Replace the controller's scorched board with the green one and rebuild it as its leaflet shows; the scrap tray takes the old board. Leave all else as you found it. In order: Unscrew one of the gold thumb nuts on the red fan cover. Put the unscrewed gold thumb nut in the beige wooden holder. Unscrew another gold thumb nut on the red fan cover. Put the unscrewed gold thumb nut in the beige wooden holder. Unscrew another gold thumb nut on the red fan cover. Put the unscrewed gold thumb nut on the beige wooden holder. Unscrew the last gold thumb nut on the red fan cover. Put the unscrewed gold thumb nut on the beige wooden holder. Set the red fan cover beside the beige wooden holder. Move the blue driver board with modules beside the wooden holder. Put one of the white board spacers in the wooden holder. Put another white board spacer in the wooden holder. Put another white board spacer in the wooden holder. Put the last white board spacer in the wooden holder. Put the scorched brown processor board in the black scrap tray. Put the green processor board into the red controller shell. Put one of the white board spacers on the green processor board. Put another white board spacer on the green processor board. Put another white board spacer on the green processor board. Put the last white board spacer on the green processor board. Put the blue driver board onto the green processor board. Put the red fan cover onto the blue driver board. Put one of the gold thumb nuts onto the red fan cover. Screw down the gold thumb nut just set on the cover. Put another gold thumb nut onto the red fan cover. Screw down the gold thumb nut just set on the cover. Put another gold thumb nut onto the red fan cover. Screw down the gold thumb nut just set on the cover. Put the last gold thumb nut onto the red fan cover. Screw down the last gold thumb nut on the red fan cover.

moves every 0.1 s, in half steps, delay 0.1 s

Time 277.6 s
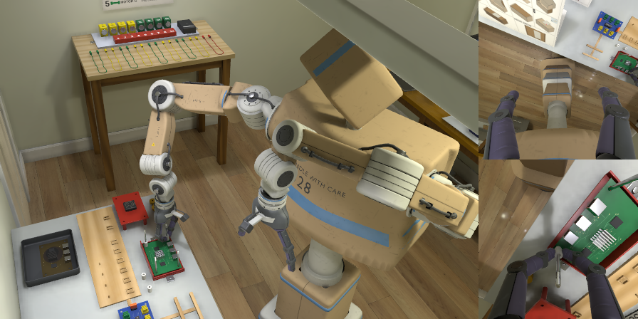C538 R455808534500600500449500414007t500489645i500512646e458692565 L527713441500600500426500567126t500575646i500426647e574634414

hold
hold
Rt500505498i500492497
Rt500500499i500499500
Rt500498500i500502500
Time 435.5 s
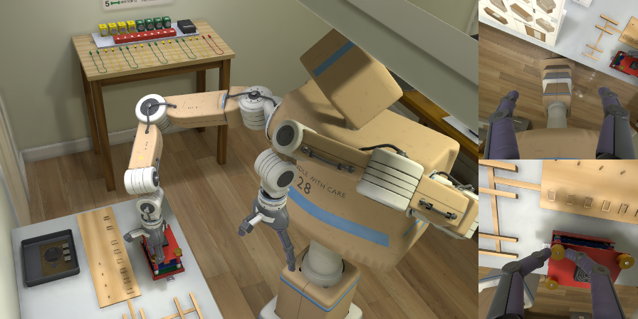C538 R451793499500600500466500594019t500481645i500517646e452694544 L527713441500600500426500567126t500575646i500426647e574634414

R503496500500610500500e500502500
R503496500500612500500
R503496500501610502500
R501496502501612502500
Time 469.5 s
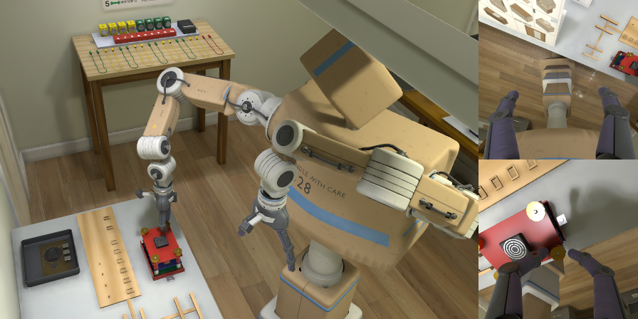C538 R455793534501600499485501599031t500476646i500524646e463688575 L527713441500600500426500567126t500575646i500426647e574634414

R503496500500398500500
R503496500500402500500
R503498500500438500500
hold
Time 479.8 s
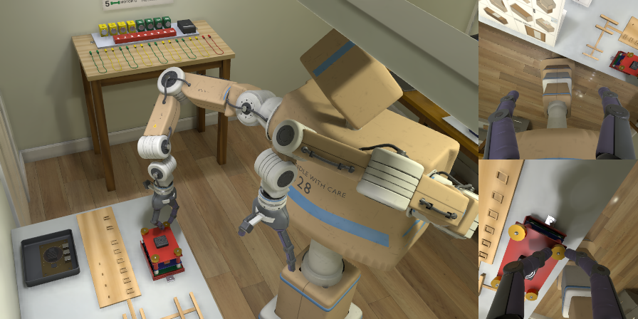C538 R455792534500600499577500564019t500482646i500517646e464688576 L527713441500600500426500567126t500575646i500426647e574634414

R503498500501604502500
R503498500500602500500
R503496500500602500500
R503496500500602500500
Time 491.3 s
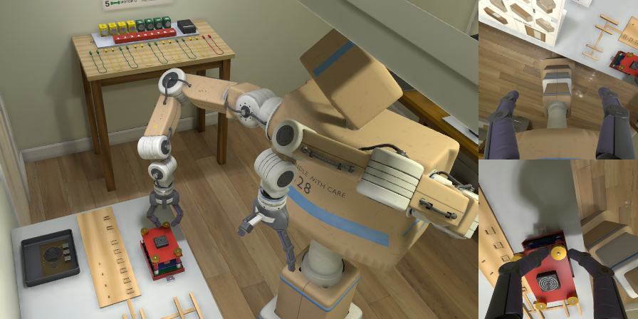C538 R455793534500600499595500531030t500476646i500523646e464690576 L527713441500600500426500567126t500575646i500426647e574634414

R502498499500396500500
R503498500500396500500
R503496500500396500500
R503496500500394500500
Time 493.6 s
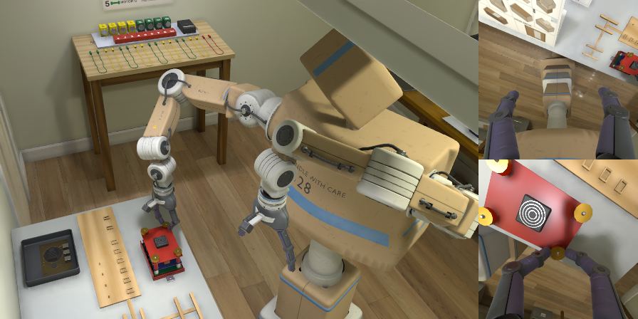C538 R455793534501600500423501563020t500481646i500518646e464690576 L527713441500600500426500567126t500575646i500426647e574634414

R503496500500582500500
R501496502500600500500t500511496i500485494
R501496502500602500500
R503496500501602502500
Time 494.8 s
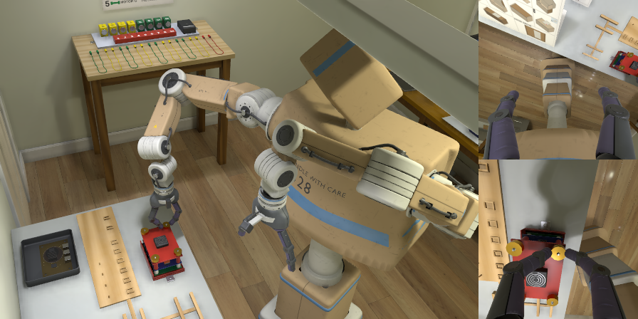C538 R455793534499600500596501528019t500482646i500518646e464690576 L527713441500600500426500567126t500575646i500426647e574634414

R503496500500602500500
R503496500500604500500
R503496500500602500500e497498497
R502496499500602500500
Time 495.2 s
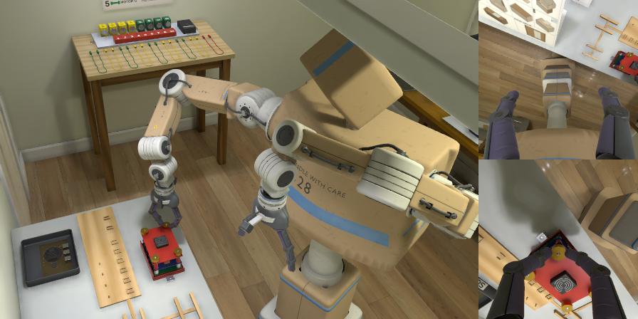C538 R455793534499600500588500453019t500482646i500518646e464690576 L527713441500600500426500567126t500575646i500426647e574634414

R502496499500602500500
R503496500500602500500
R503496500500604500500
R502496499500604500500
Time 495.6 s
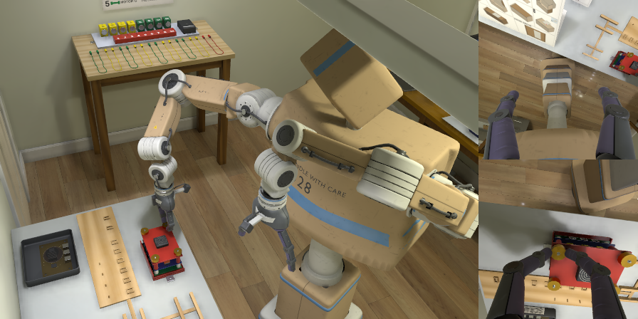C538 R455793534500600500529501404019t500482646i500518646e464691576 L527713441500600500426500567126t500575646i500426647e574634414

R500494500500602500500
R501494502500604500500
R501496502501602502500
R501496502501604502500
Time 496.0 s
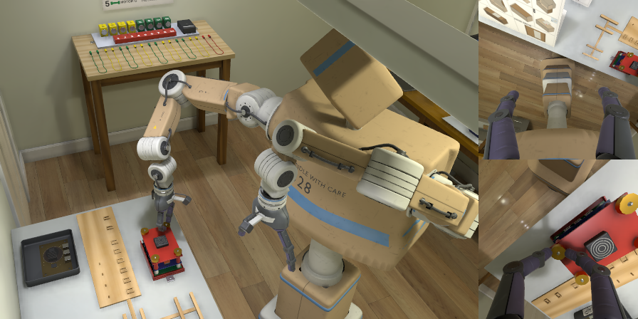C538 R455793534501600501453501412019t500482646i500518646e464691576 L527713441500600500426500567126t500575646i500426647e574634414

R501494502500602500500
R501494502500604500500
R501496502501594502500
R501496502501560502500
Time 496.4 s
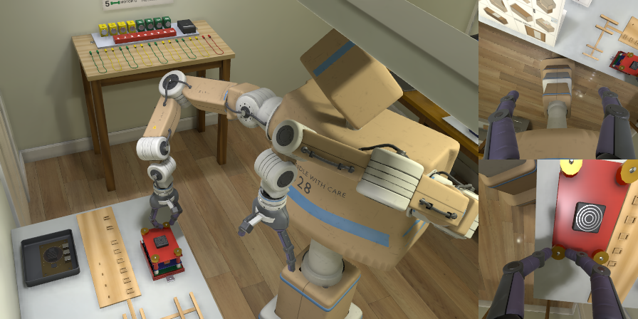C538 R455793534501600501405501469019t500482646i500518646e464692576 L527713441500600500426500567126t500575646i500426647e574634414

R501494502498522501500
hold
hold
R501492502t500508497i500488496
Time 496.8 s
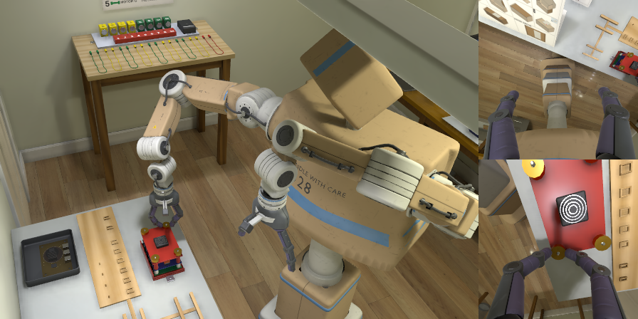C538 R455793534501600500401501487020t500482646i500518646e465691576 L527713441500600500426500567126t500575646i500426647e574634414

R501488502t500503499i500496499
R501476502t500499500i500501500
R501462502501496502500t500497500i500503500
R500452503501482502500t500492500i500508500
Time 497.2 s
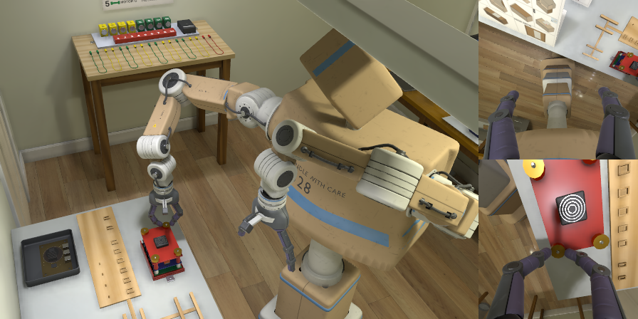C538 R455790534500600500401500486019t500482646i500517646e464688577 L527713441500600500426500567126t500575646i500426647e574634414

R497448503500466500500t500482500i500519500
R490450506500440500500t500472500i500529500
R484456506500420500500t500473500i500528500
R484460509499412498500i500519500
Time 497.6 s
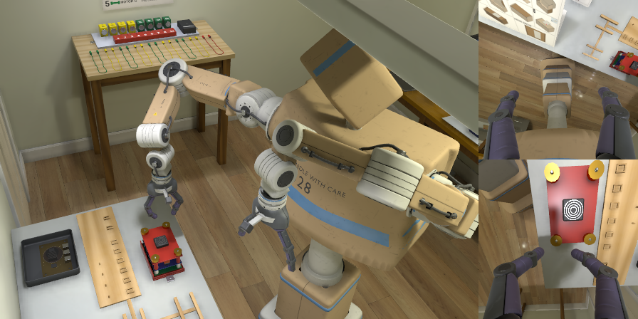C538 R452780535499600500412500453064t500458647i500539647e464679578 L527713441500600500426500567126t500575646i500426647e574634414

R482460510500410497500
R482458510500412500500
R482458510500410500500
R484460509500410500500
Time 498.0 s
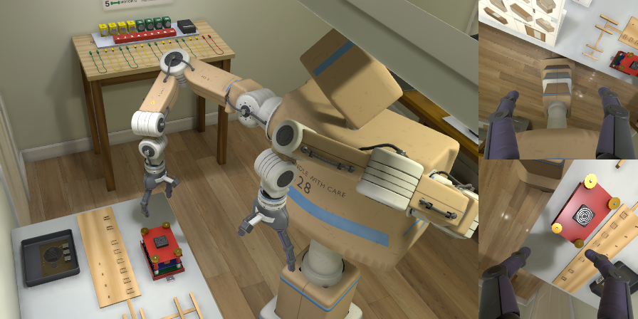C538 R448771537500600500461500408089t500446646i500552647e465672579 L527713441500600500426500567126t500575646i500426647e574634414

R483460507500410500500
R482460510500412500500e505488503
R484462509500420500500
R492474507501448502500
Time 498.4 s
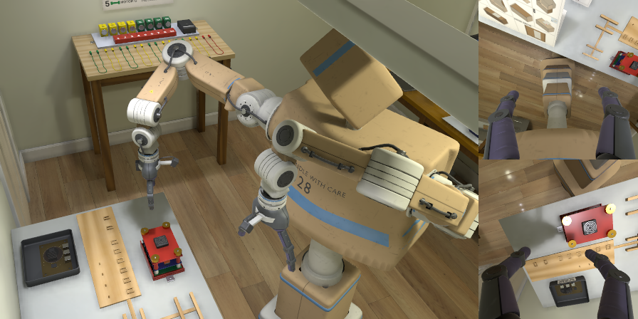C538 R443763538500600500527500404090t500446646i500553647e467667580 L527713441500600500426500567126t500575646i500426647e574634414

hold
R503498500500498500500
hold
hold
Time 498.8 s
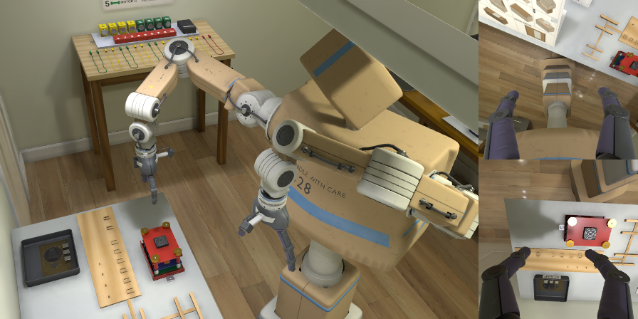C538 R442761539500600500541500409090t500446646i500553647e467667580 L527713441500600500426500567126t500575646i500426647e574634414

hold
hold
hold
hold
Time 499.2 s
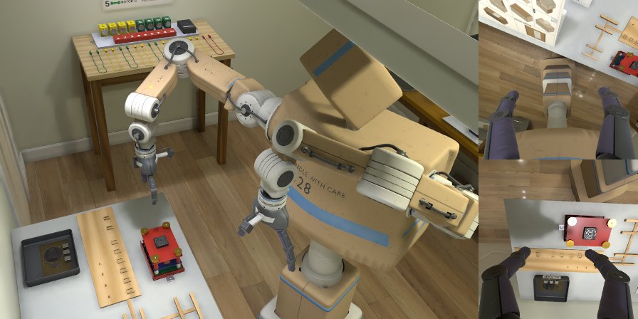C538 R442761539500600500541500409090t500446646i500553647e467667580 L527713441500600500426500567126t500575646i500426647e574634414

hold
hold
hold
hold
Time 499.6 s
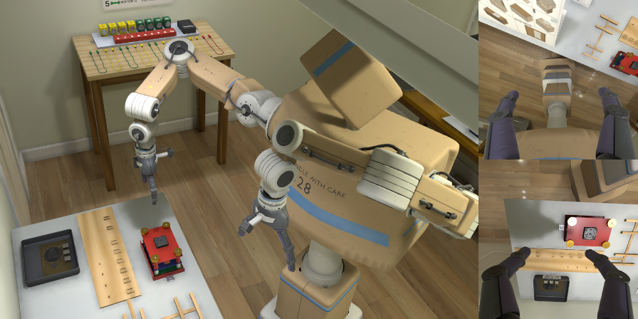C538 R442761539500600500541500409090t500446646i500553647e467667580 L527713441500600500426500567126t500575646i500426647e574634414

done
